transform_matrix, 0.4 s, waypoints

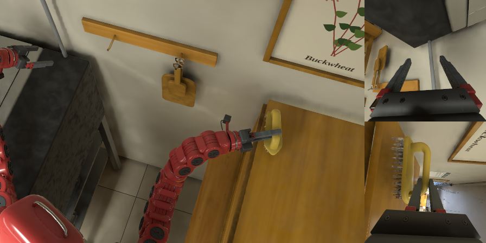R 697 -512 1468, 49 -86 -12, 2 -12 99, 17. L 760 374 1426, 62 -33 -71, 47 88 0, 77. Camera 65 -344 2834, 39 10 -92, 29 -96 2
right matrix: 0.869 0.023 0.495 0.697 0.494 -0.120 -0.861 -0.512 0.040 0.993 -0.115 1.468; gripper: 0.017
left matrix: -0.622 0.472 0.625 0.760 0.333 0.881 -0.335 0.374 -0.709 0.000 -0.705 1.426; gripper: 0.077

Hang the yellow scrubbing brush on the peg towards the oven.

right matrix: 0.617 0.101 0.781 0.706 0.787 -0.096 -0.609 -0.354 0.013 0.990 -0.138 1.495; gripper: 0.000
left matrix: -0.622 0.472 0.625 0.760 0.333 0.881 -0.336 0.375 -0.709 -0.001 -0.705 1.426
